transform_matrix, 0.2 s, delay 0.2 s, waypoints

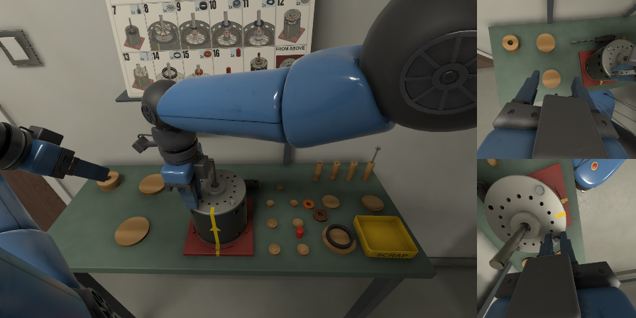R 432 242 941, 0 0 -100, -98 19 0, 18. L 454 445 1026, 53 -22 -82, -39 -92 0, 66. Base. Camera 105 140 1314, 77 -1 -64, -5 -100 -5
right matrix: -0.186 -0.982 -0.002 0.432 -0.982 0.187 -0.004 0.242 0.004 0.001 -1.000 0.941; gripper: 0.018
left matrix: 0.756 -0.387 0.529 0.454 -0.317 -0.922 -0.222 0.445 0.573 0.000 -0.819 1.026; gripper: 0.066
base: 0.000 0.000 0.000

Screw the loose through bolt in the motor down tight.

right matrix: 0.674 -0.739 0.003 0.432 -0.739 -0.674 -0.004 0.242 0.005 0.001 -1.000 0.941
left matrix: 0.756 -0.387 0.528 0.454 -0.316 -0.922 -0.224 0.446 0.573 0.003 -0.819 1.026
